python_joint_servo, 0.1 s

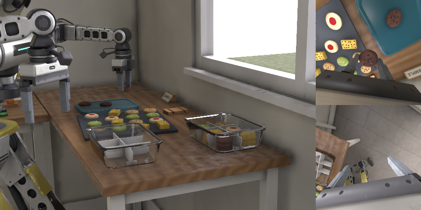R joints 134 77 -119 114 -76 98 -127, 360 -355 1000, 1 0 -100, -28 -96 0, 110. L joints 82 107 -85 114 90 -86 -4, 273 499 893, 0 1 -100, 19 98 1, 53. Torso joints 354. Base. Camera 884 -1376 1268, -24 94 -22, 97 24 -3
right.servo_j([2.338, 1.336, -2.081, 1.996, -1.325, 1.718, -2.220])
right.gripper.move(0.110)
left.servo_j([1.430, 1.864, -1.484, 1.987, 1.578, -1.507, -0.064])
left.gripper.move(0.053)
torso.move(0.354)
base.move(0.000, 0.000, 0.000)

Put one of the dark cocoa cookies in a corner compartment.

left.servo_j([1.409, 1.785, -1.458, 2.112, 1.571, -1.512, 0.139])
left.gripper.move(0.050)
